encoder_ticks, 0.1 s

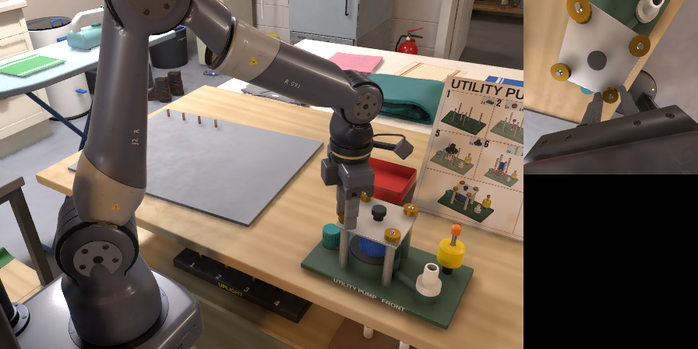R joints 41 25 93 0 62 7, 372 -268 134, 0 0 -100, -74 -67 0, 32. Torso joints 487. Base. Camera -275 -528 651, 70 47 -53, 54 -84 -4
2510,2337,3105,2046,2750,2130,32,487,0,0,2048

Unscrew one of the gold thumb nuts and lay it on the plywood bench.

2510,2336,3106,2047,2749,2466,32,487,0,0,2048
